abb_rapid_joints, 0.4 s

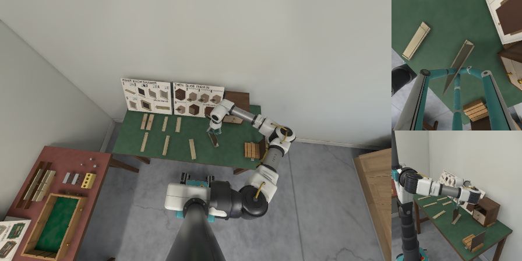R joints 77 36 -91 97 -102 83 -56, 480 -84 147, 0 -1 -100, 46 -89 1, 0, tips 0 -6 198, 4 4 198, -3 4 199. Torso joints 480. Base. Camera 37 0 1181, 39 5 -92, 12 -99 0
MoveAbsJ [77.0,36.1,-91.2,96.8,-102.0,83.2,-55.9], vmax, fine, tool0;
g_MoveTo 0.0;
Set_thumb [0.0,-5.6,198.5];
Set_index [3.8,4.1,198.2];
Set_middle [-3.2,4.2,198.8];
Set_torso [479.5];
Set_base [0.0,0.0,0.0];

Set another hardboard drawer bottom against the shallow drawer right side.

MoveAbsJ [76.6,36.1,-91.4,96.6,-102.4,82.8,-56.0], vmax, fine, tool0;
g_MoveTo 48.7;
Set_thumb [0.0,23.2,185.0];
Set_index [-29.7,-16.9,177.4];
Set_middle [29.8,-17.0,177.8];
